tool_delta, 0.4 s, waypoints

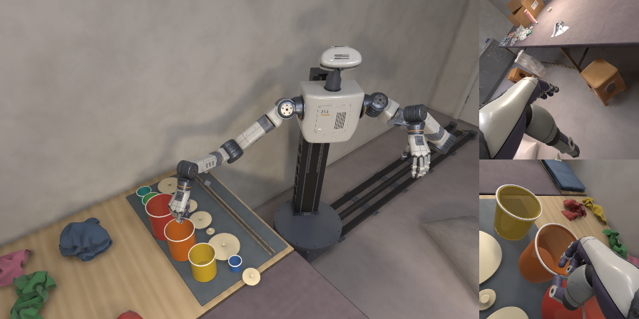R -262 1100 981, 1 100 1, -38 2 -92, 5, tips 17 32 106, 18 62 108, 6 43 73, -10 40 63, -21 39 58. L 698 911 1089, 0 100 0, -4 0 100, 96, tips 15 12 123, 21 -106 124, 4 -106 125, -13 -107 122, -28 -104 102. Base. Camera 1253, -1 62 78, 100 2 0

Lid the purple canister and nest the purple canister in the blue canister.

R501499489500500500501t500500501i500500500m500500500r500501502l500500500 B500500500
